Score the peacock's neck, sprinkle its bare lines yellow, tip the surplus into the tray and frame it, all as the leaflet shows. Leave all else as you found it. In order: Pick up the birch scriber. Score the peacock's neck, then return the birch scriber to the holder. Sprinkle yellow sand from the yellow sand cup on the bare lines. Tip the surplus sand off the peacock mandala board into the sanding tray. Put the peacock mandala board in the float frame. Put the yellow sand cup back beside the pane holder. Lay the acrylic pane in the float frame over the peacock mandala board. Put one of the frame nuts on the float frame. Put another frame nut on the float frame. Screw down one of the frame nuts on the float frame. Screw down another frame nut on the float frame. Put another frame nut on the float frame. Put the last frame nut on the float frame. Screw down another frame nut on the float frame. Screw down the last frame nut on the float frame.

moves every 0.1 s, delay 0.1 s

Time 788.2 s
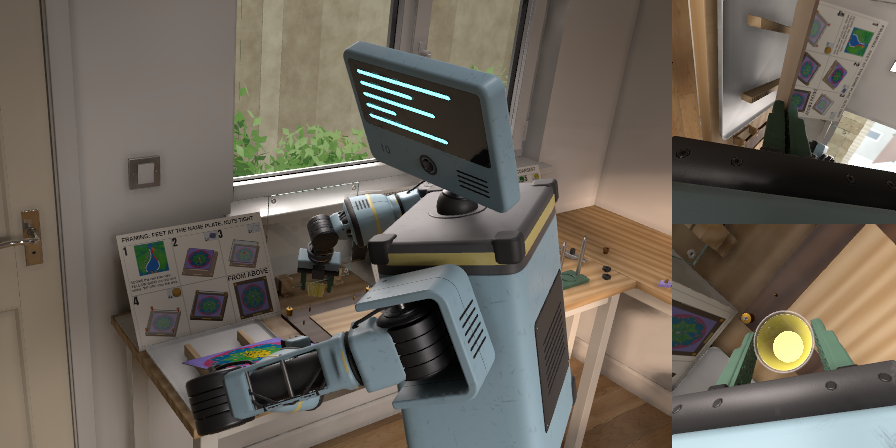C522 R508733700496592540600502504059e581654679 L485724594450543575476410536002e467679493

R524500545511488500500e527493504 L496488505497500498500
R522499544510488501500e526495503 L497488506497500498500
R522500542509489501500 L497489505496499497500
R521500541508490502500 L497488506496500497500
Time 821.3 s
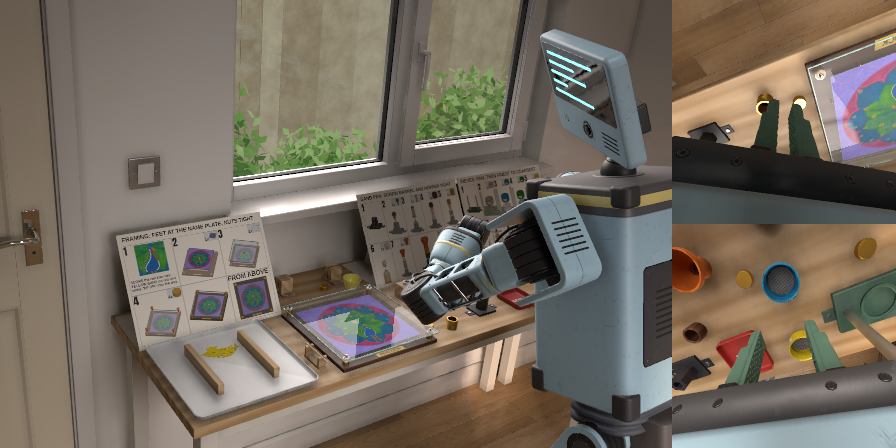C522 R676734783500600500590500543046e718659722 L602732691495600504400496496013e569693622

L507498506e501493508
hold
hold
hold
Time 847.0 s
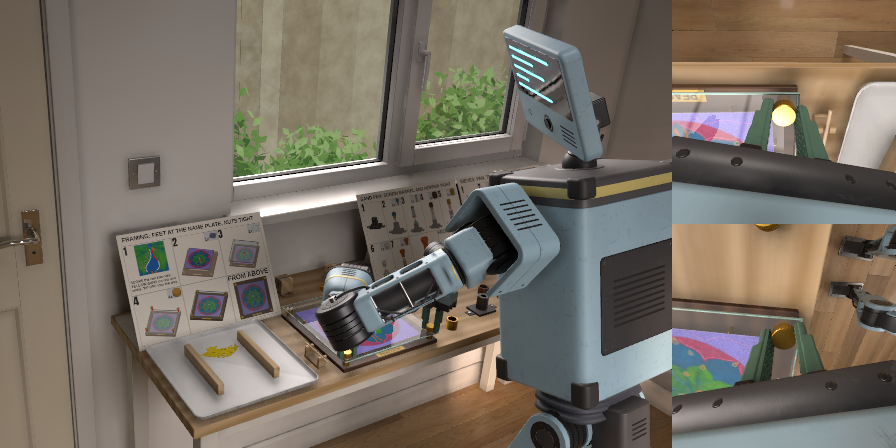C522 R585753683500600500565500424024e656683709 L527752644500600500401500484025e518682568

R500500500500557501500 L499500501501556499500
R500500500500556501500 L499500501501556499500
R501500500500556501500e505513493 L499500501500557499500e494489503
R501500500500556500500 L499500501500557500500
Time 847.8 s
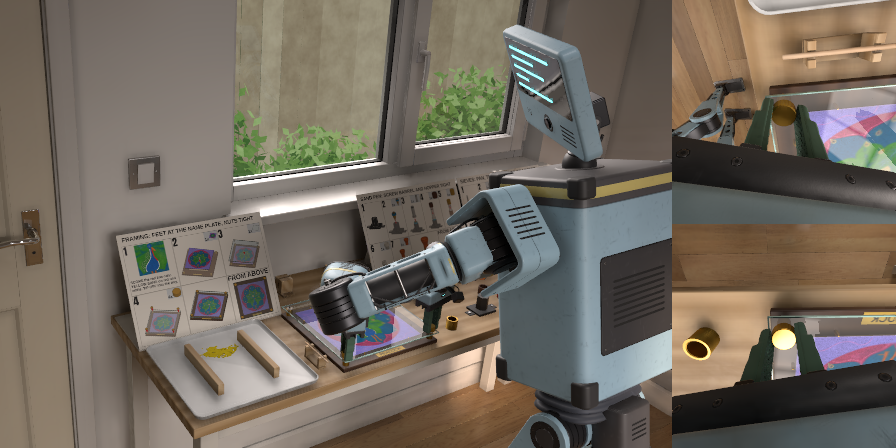C522 R585753683500600500418500442024e660696700 L527753644500600500494500600025e515676570

R501500501500557500500 L499500500500556500500
R501501501500557501500 L499500500500556500500
R501501501500556501500e504514484 L499500500500556500500
R501501501500556500500 L499500500500557500500
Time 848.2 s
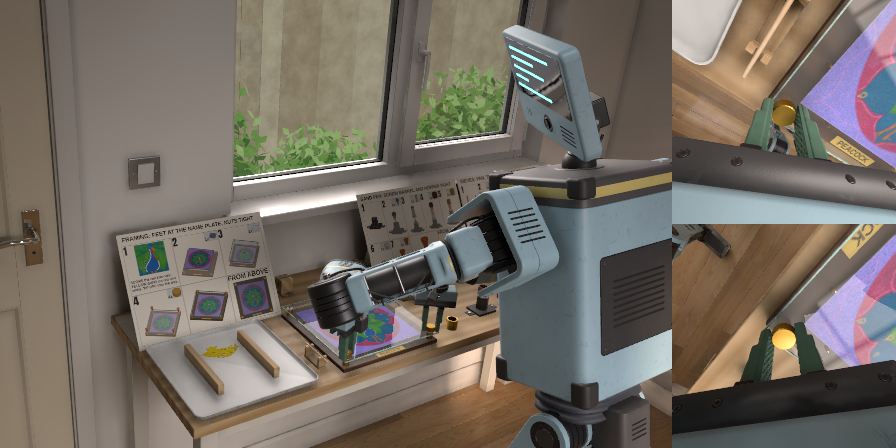C522 R585753683500600500403500522024e661702694 L527753644500600500570500572025e513673572

R501501501500556500500 L499500500500556500500
R501501501500553500500e502513482 L499500500500553500500e496491502
R501501501500533500500 L499500500500533499500
R501501501500512500500 L499500500500512499500
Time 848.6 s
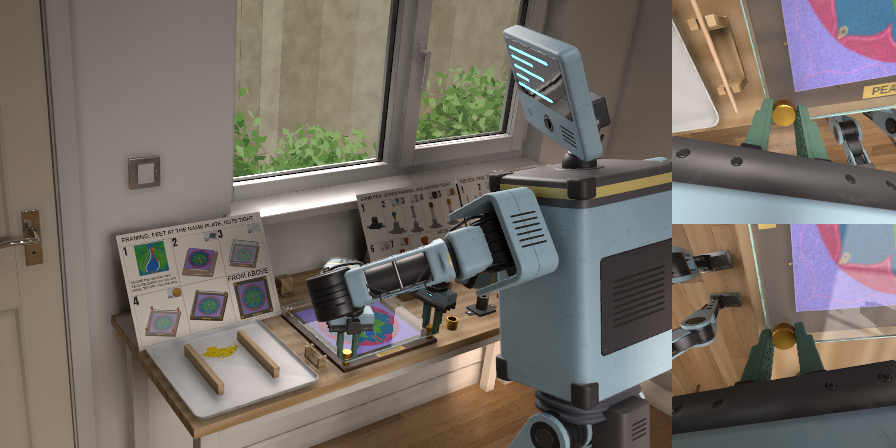C522 R585753683500600500439500580024e661707687 L527753644500600500599500510025e512671573

hold
L499500500500500500500
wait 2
R501501501500476500510 L499500500500477500510
R501501501500453500500 L499500500500453500509
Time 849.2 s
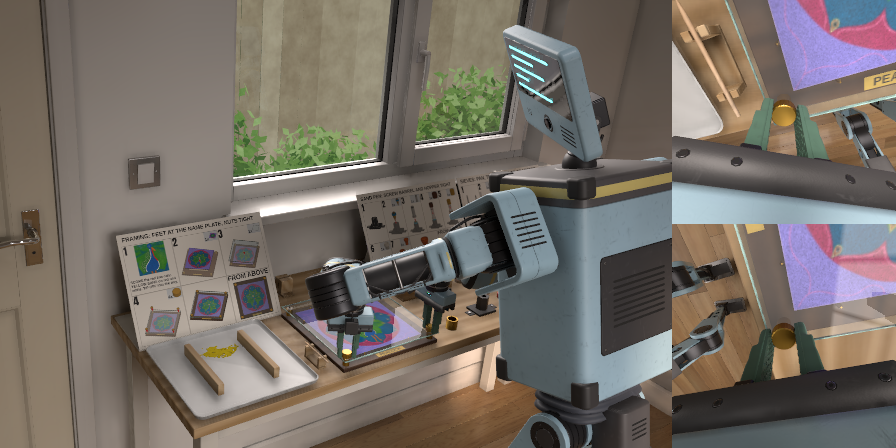C522 R585753683500600500438500579025e661706688 L527753644500600500599500512027e512671573

R500500500500443500500 L500500500500444500500
R499499499500443500500e499484522 L500500500500444500500
R499499499500444500500 L500500500500444500500
R500500500500444500500 L500500500500443501500
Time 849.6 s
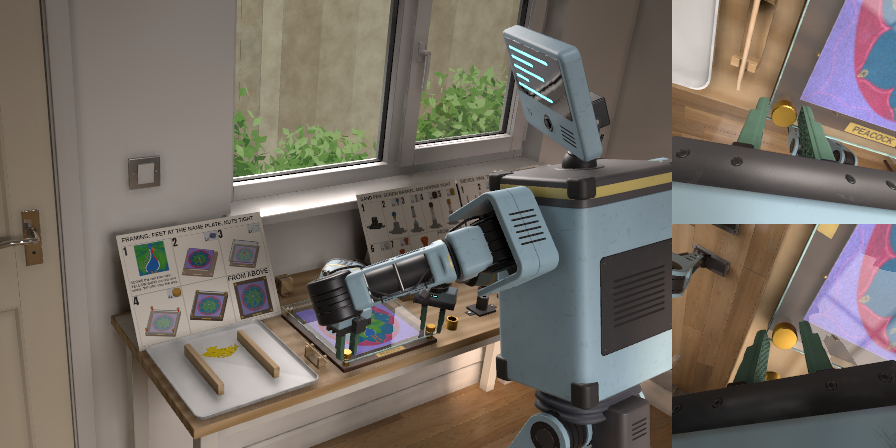C522 R585753683500600500400500508034e661700696 L527753644500600500560499580034e514674571

R500500500500444500500 L500500500500443501500
R500500501500444500500e497483516 L501500500500444500500
R499499500500443500500 L500500500500444500500
R500499500500444500500 L500500500500444500500
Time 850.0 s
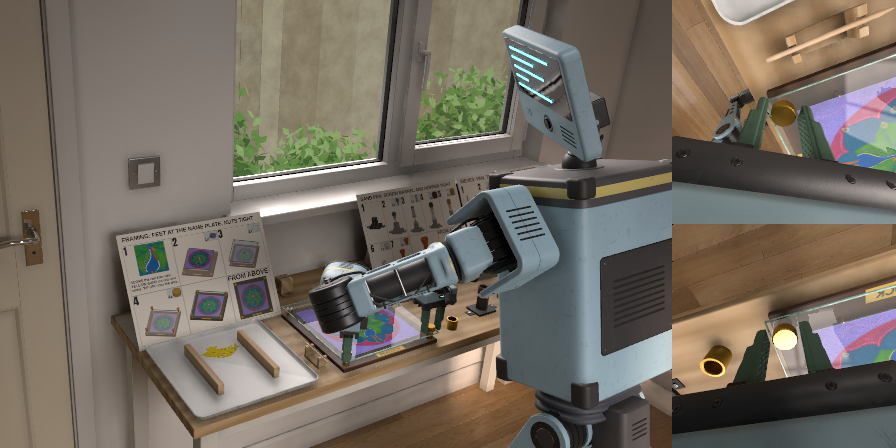C522 R585753683500600501427500432034e659693703 L527752644500600501480500598034e515677570

R500500499500445499500 L500500500500444500500e502505499
R500500500500444499500 L500500500500444500500
R500500500500444499500 L500500500500445500500
R500500500500444500500e495483509 L501500500499445500500
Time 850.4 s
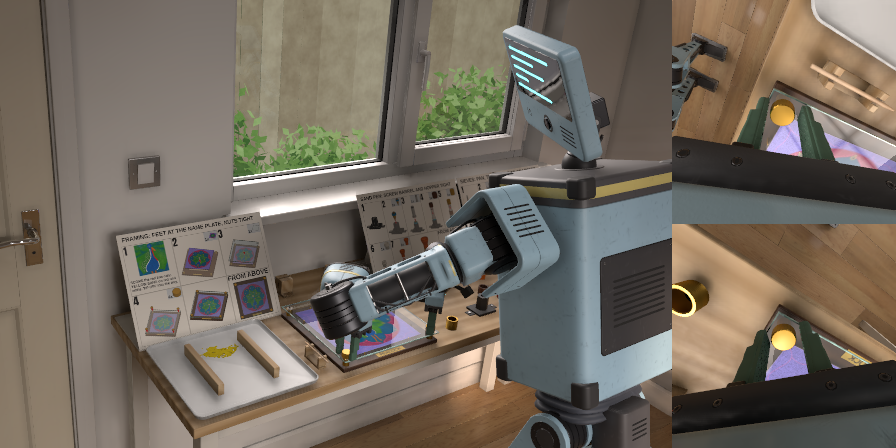C522 R585753683500600500501500400034e657688707 L527753644500600501414500551034e516679569

R500500500500443500500 L500500500499443500500
R500500501500444500500 L500500500500443500500
R500501500500445499500 L500501500500444500500
R500499499500444500500 L500500500500445501500
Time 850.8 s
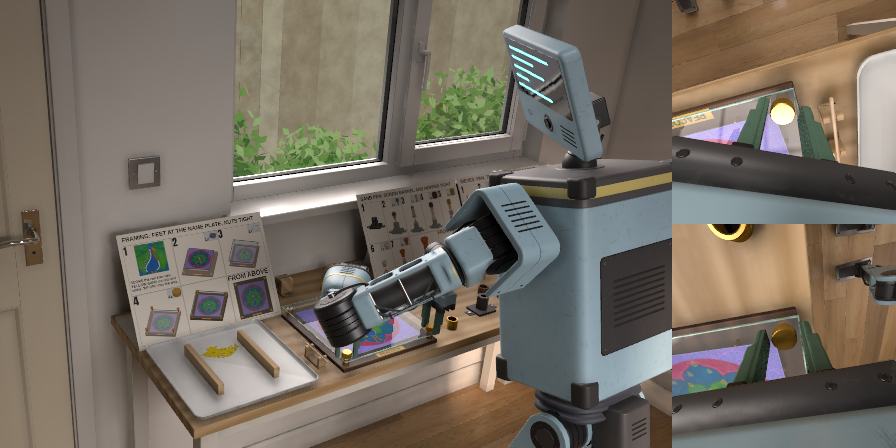C522 R585753683500600500575500434034e655681710 L527753644501600501404501471034e519683568

R500499499500443500500 L500500500500444501500
R500500500500444500500e494485505 L501500500500444500500
R500500500500444500500 L500500500500444500500
R500500500500444500500 L500500500500444500500e506509499
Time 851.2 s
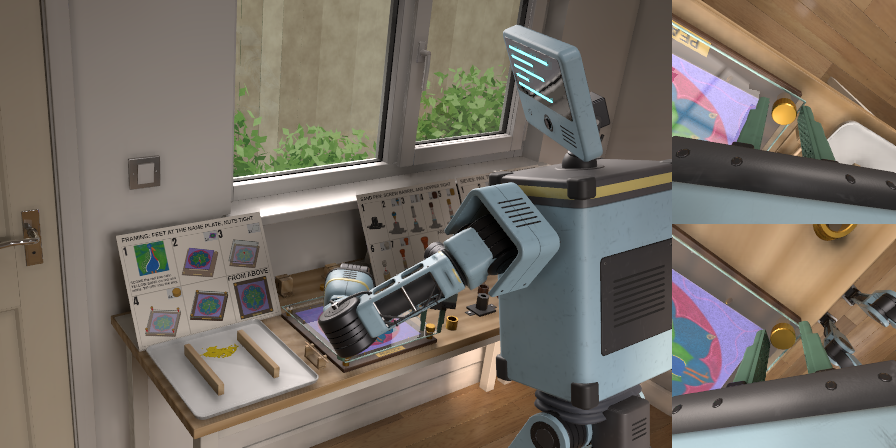C522 R585753683500600500599500511034e653675712 L527752644500600501457501410034e522688567

R500500499500444500500 L500501500500444500500
R499500500501444500500 L500500500500445500500
R500499500501444500500 L500500500500444500500
R500500500500444499500 L500500500499444500500
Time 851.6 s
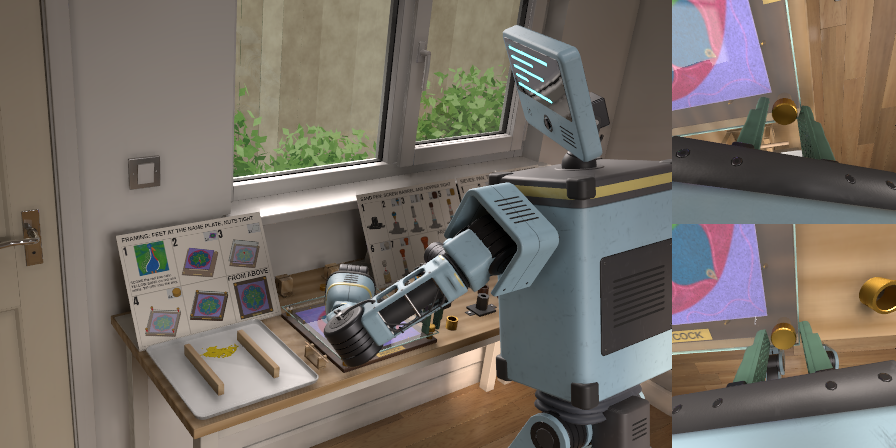C522 R585753683500600500559500581034e651671713 L527752644500600501538501408034e526693566

R500500500500444499500e494488501 L501500500499444500500
R500500500500448500500 L500500500500448501500
R500500500500467500500 L500500500500467501500
R500500500500488500500
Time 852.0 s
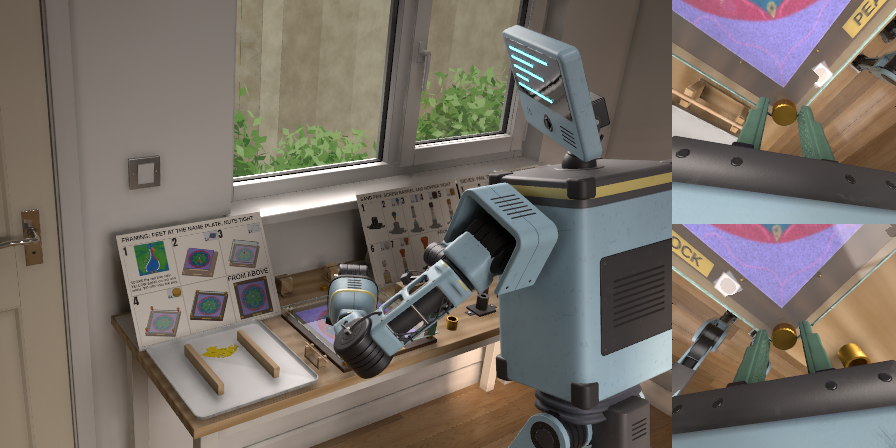C522 R585753683500600500485500599034e649667713 L527752644500600501592500461034e532699567

L500500500500498500500
L500500500500500500500
hold
R500500500500504500465 L500500500500504500466e496496500
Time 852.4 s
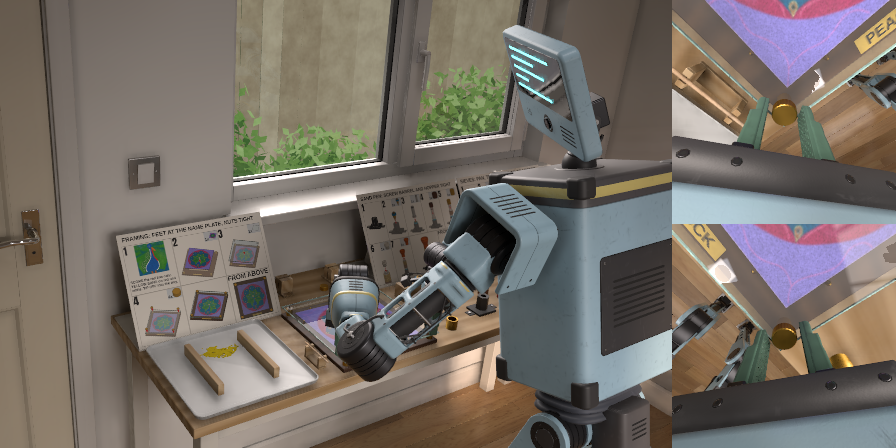C522 R585753683500600500481500598034e649667713 L527752644500600500594500465034e532699567

R500500500500523500500 L500500500500523500500e491490500
R500500500500544500500 L499500500500544500500
R500500499499554500500 L499500500500554500500
R500500499499556501500e504509500 L499500500500557500500
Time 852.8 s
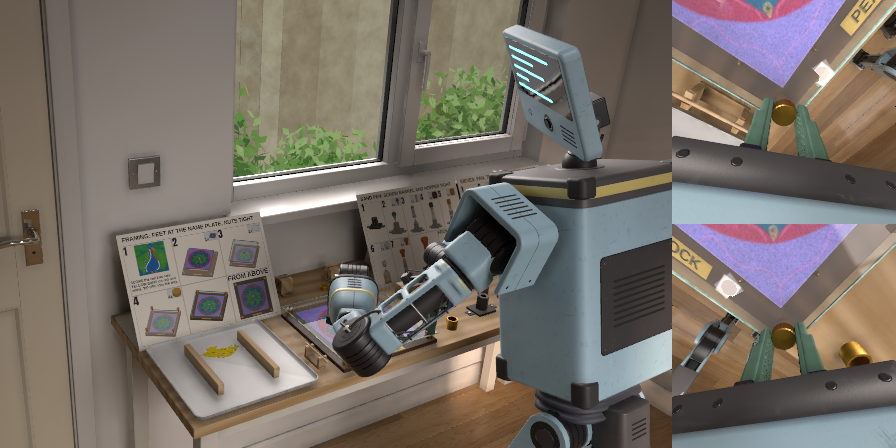C522 R585753683500600500524499597025e650670713 L527752644500600500570500429025e527694567

R500500500500557501500 L499500500500557500500
R500500500500557500500 L499500500500557500500
R500500500499557500500 L499500500500557499500
R500500500499556500500e505510497 L499500500500556499500
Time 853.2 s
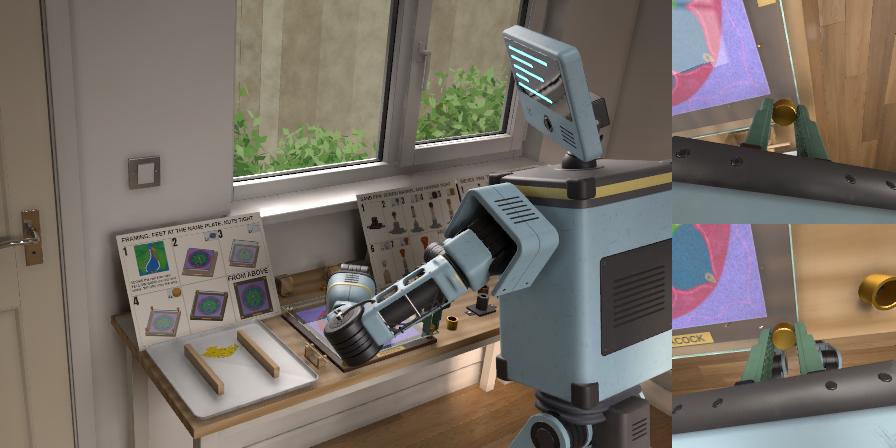C522 R585753683500600501588500547024e652675712 L527753644500600500494500400025e523689567

R500500500499556501500 L499500500500556500500
R500500500500556501500 L499500500501556500500
R500500500500556501500 L499500500501556500500e491487502
R500500500500556501500 L499500500500557500500
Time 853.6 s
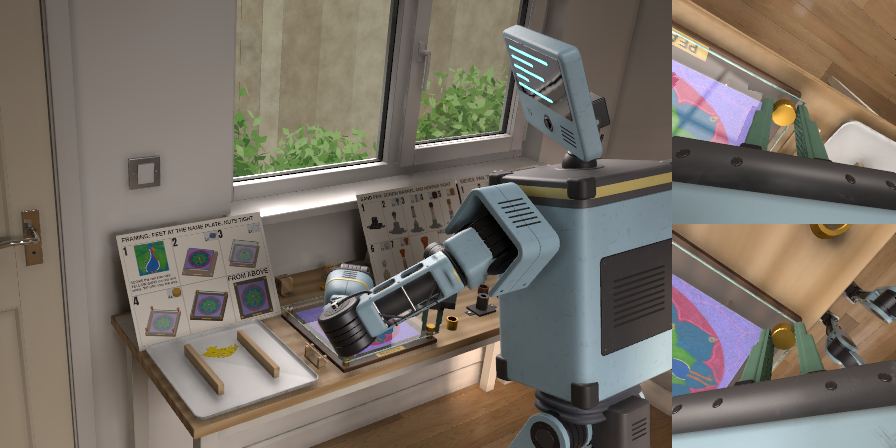C522 R585753683500600500594500466024e654680710 L527753644500600500423500437025e519684568

R500500500500556501500e506512496 L499500500500557499500
R501500500500556501500 L499500501500556499500
R501500500500556501500 L499500501500556500500
R501500500500556501500 L499500501500556500500
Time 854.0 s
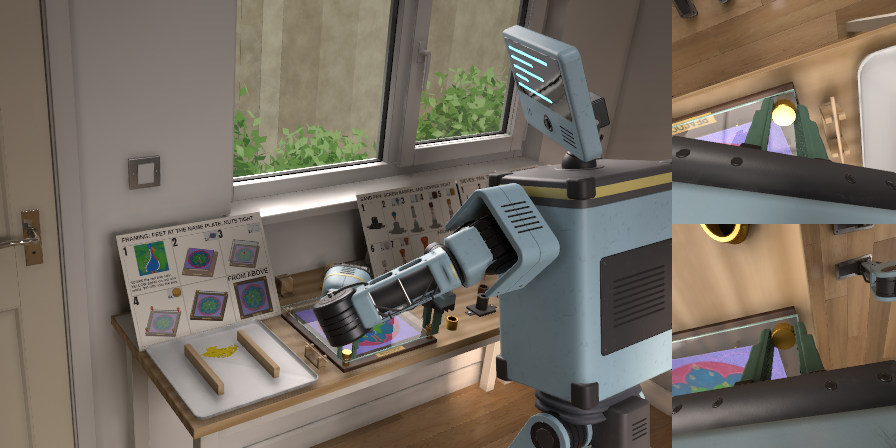C522 R585753683500600500538500408024e657686708 L527753644500600500401500515025e517680569

R501500500500556500500e505513492 L499500500500556499500
R501500500500556500500 L499500500500557499500
R501500500500556500500 L499500500500557500500
R501500500500556500500e505514490 L499500500500556500500
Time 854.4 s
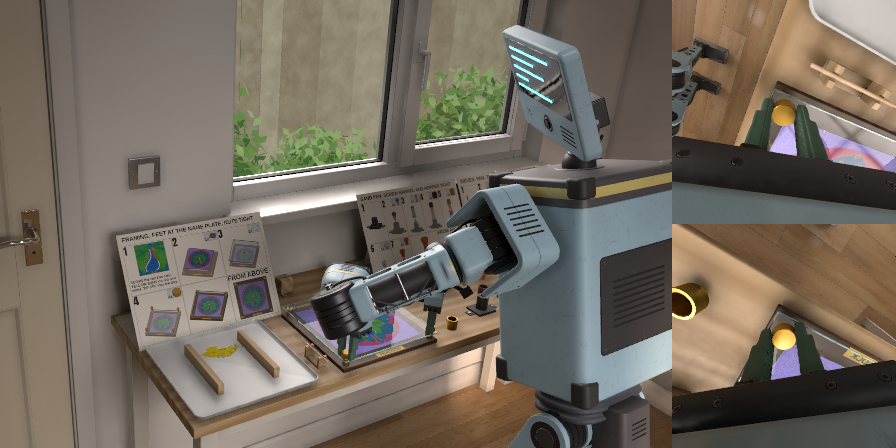C522 R585753683500600500457501410024e659692704 L527753644500600500445500584025e515677570

R501500500500556501500 L499500500500556500500
R501500500500556501500 L499500500500556500500
R501500500499556500500 L499500500500556500500e496491504
R501501501499556500500 L499500500500557500500
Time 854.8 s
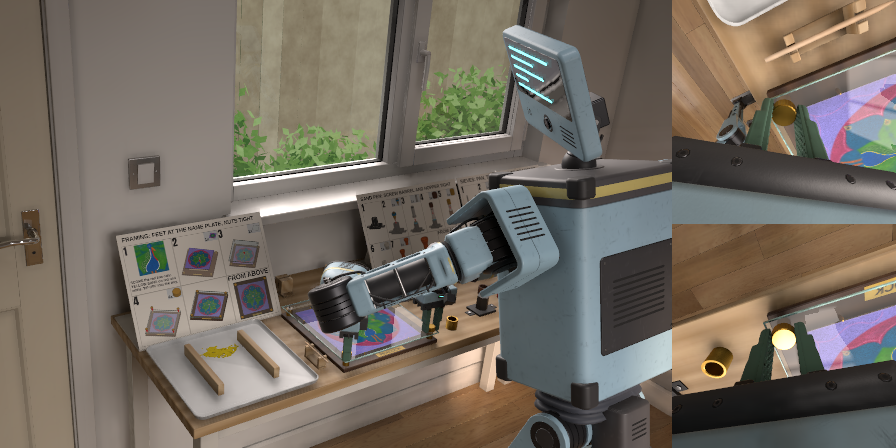C522 R585753683500600501405501470024e660699698 L527753644500600500524500597025e514674571

R501501501500557501500e504514485 L499500500500557500500
R501501501500557501500 L499500500500557499500
R501501501500556500500 L499500500500557499500
R501501501500552500500 L499500500500553500500
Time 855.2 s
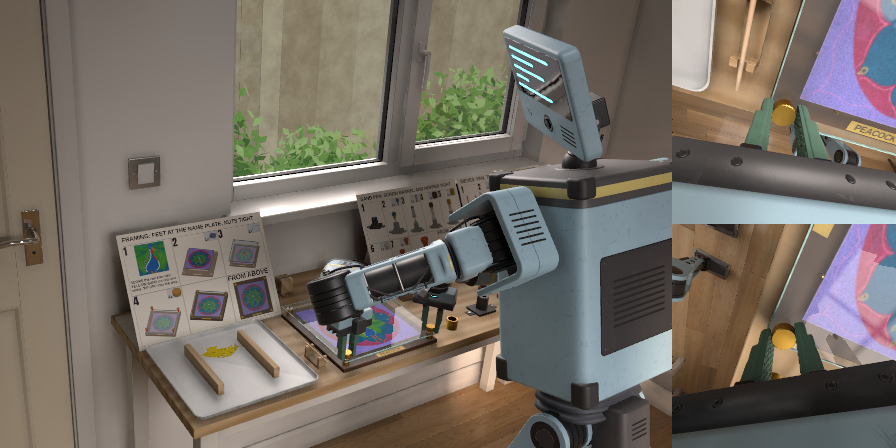C522 R585753683500600500414500551024e661705690 L527753644500600500588500547025e513672572

R501501501500533500500e502507489 L499500500500533500500
R501501501500512500500 L499500500500512500500
hold
hold
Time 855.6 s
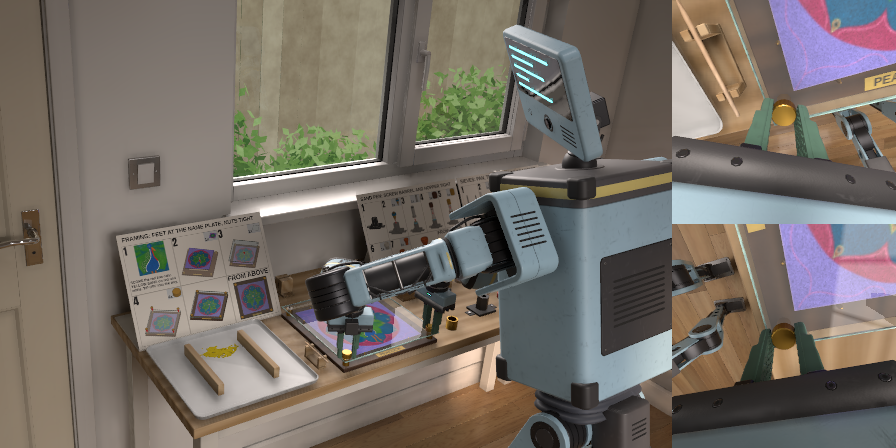C522 R585753683500600500441500581024e661706687 L527753644500600500600500508025e512671573

R501501501500477500510 L499500500500476500510
R501501501501453500500 L499500500500453500509
R500500500501443500500e500486522 L500500500500444500500
R499500500500443500500 L500500500500444500500e501504498
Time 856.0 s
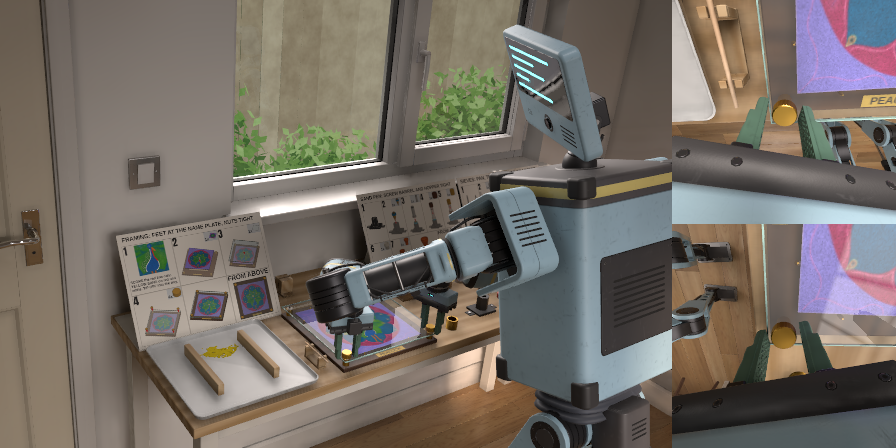C522 R585753683500600501412500548034e661703693 L527753644500600500587500550034e513673572

R500500500499444500500 L500500500500444500500
R500500500500444500500 L499500501500444501500
R500500500500443500500 L500500500500443501500
R499500500500444500500e496482515 L500500500500444500500
